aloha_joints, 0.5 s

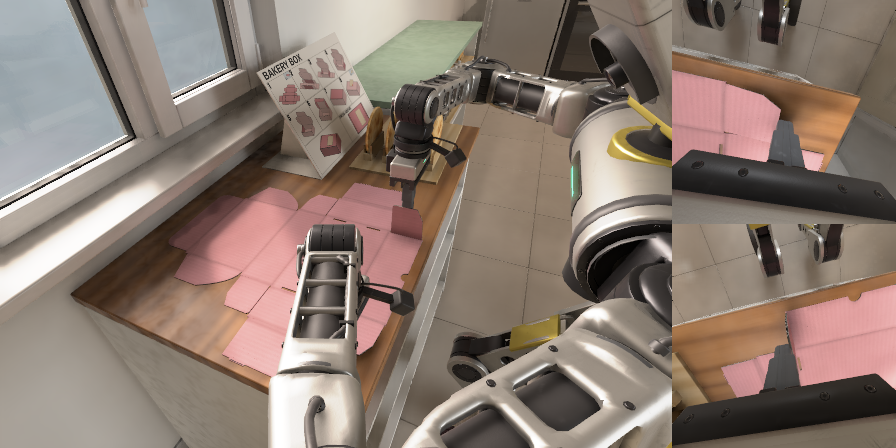R joints 85 40 -79 121 91 -98 81, 354 -118 72, 0 2 -100, 1 100 2, 0. L joints 99 57 -106 125 89 -80 67, 353 207 19, 0 0 -100, 1 100 0, 0. Torso joints 282. Base. Camera 199 489 525, 37 -69 -63, -90 -43 -5
[1.724, 0.996, -1.850, 2.185, 1.552, -1.401, 1.173, 0.00, 1.479, 0.704, -1.377, 2.119, 1.588, -1.706, 1.415, 0.00, 0.282, 0.000, 0.000, 0.000]

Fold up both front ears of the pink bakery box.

[1.724, 0.996, -1.849, 2.184, 1.553, -1.399, 1.172, 0.00, 1.337, 0.619, -1.407, 2.084, 1.441, -1.510, 1.447, 0.00, 0.282, 0.000, 0.000, 0.000]
